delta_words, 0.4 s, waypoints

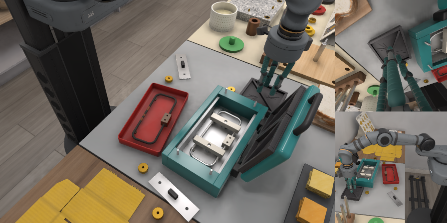R 323 586 596, 0 100 0, -31 0 -95, 31. Base. Camera 647, 1 77 64, 100 -1 0

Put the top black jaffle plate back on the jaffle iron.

R down 29 tipaway 0 B500500500
